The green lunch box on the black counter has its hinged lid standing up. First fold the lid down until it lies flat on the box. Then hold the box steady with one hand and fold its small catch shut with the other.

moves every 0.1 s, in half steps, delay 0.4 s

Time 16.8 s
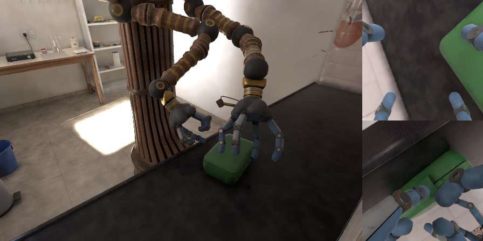C530 R519623418565567464559426468014t500501678i534500632m500534632r466500632e530531517 L551602374484577438420527554154t500587679i586500679m500414679r414500679e576537521

hold
hold
Rt500491503i502500507m500502507r498500507
Rt500460511i516500530m500516530r484500530
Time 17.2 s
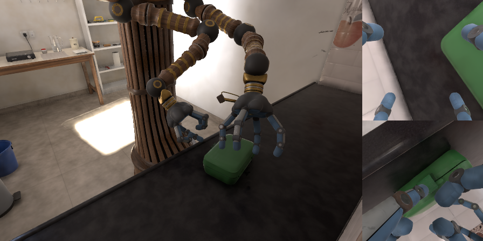C530 R517623418565567464559426468015t500500679i534500632m500534632r466500632e530531517 L551601374484577438420527554155t500587679i587500679m500413679r413500679e577536522

Rt500422509i546500545m500546545r454500545
Rt500412498i566500536m500566536r434500536
Rt500433489
hold
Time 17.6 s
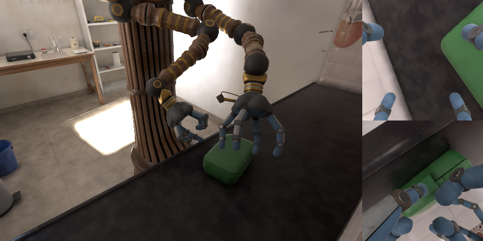C530 R517623418565567464559426468022t500494681i535500637m500535637r465500637e530531517 L551600375484577438420527554155t500587679i587500679m500413679r413500679e577535522

Rt500451489i513500498m500513498r487500498
Rt500452488
Rt500446485r495500499
Rt500440482
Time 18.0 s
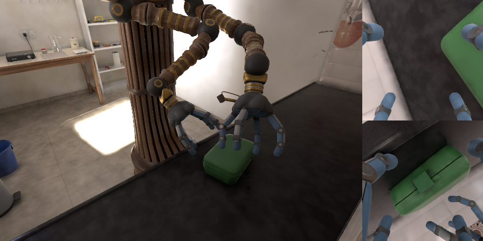C530 R520620417566565463558424470151t500431687i602500681m500602680r398500680e530530517 L552601375484577438420527554155t500587679i587500679m500413679r413500679e577535522

Rt500435479
Rt500436479
R475522513t500438479 L496498501
R473524515
